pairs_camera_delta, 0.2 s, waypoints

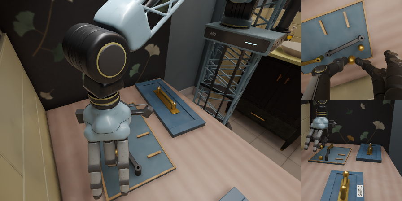R -102 140 421, -5 79 61, 13 61 -78, 20, tips 0 -24 176, 30 101 174, 0 19 178, -30 103 173. Base. Camera 461, 5 -79 -61

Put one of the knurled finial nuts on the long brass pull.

position x=+0 y=+1 z=+1 rotation rx=+0.1 ry=+0.1 rz=-0.1 grip=-15 thumb thumb_x=+0 thumb_y=+7 thumb_z=-2 index index_x=+0 index_y=-1 index_z=+1 middle middle_x=+0 middle_y=-11 middle_z=-4 ring ring_x=+0 ring_y=-5 ring_z=+3 | base forward=+0 left=+0 turn_left=+0.0
